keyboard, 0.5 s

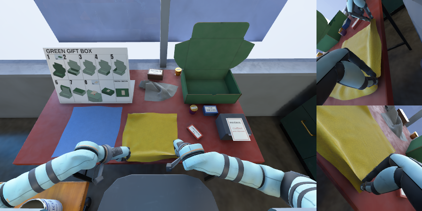R 84 637 195, 2 99 -13, -17 14 98, 0, tips 11 32 105, 14 42 105, 6 38 53. L -142 637 172, 1 100 0, -86 1 -51, 0, tips 12 -33 105, 14 -45 106, 5 -38 53. Base. Head 0 52. Camera 1464, 0 81 58, 100 0 0

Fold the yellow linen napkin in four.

R> a1 f4 w3 z19 thumb 0 -18 1 index -2 20 1 middle 0 -1 6 L> a1 f2 w3 z18 thumb 0 17 2 index -1 -18 2 middle 0 1 5
